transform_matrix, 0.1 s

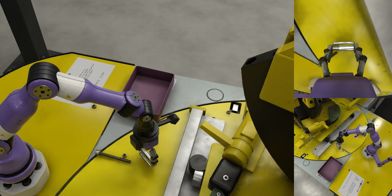R 348 -113 38, 0 0 -100, 17 -99 0, 55. Camera 149 -560 850, 28 60 -75, 90 -44 -2
matrix: 0.986 0.168 0.001 0.348 0.168 -0.986 0.004 -0.113 0.002 -0.004 -1.000 0.038; gripper: 0.055

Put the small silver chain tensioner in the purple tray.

matrix: 0.972 0.236 -0.002 0.353 0.236 -0.972 -0.004 -0.098 -0.003 0.003 -1.000 0.075; gripper: 0.046
